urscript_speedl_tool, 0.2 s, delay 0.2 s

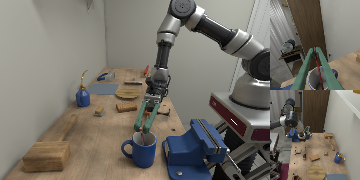R 27 247 345, -29 9 -95, -96 0 29, 5. Camera 413, 1 37 93, 100 -2 0

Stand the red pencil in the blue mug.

speedl(in_tool([-0.004, 0.004, 0.001, 0.00, 0.00, 0.00]), a=5)
rq_move(238)
